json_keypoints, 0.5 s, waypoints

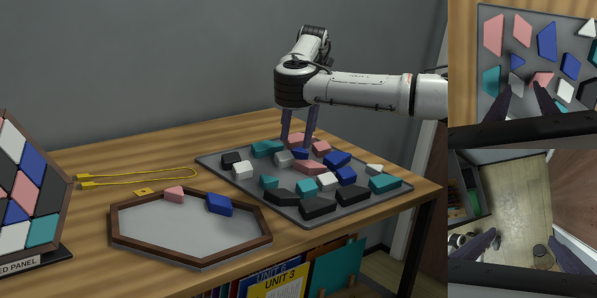R 483 -473 226, 0 0 -100, 0 -100 0, 128. L 513 288 75, -1 0 -100, -83 -56 0, 53. Base. Camera -821 1101 692, 83 -39 -39, -37 -92 11
{"right": {"points": [483.3, -472.8, 346.0, 483.3, -399.0, 225.9, 483.3, -547.0, 226.1]}, "left": {"points": [513.5, 287.9, 195.2, 482.7, 268.0, 75.3, 542.6, 308.8, 75.1]}, "base": [0.0, 0.0, 0.000]}

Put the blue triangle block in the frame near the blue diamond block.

{"right": {"points": [483.3, -473.0, 345.9, 483.4, -399.0, 225.9, 483.3, -547.0, 225.9]}, "left": {"points": [546.6, 240.1, 174.2, 513.2, 224.8, 54.4, 578.9, 255.6, 54.1]}, "base": [-0.2, 0.0, 0.000]}
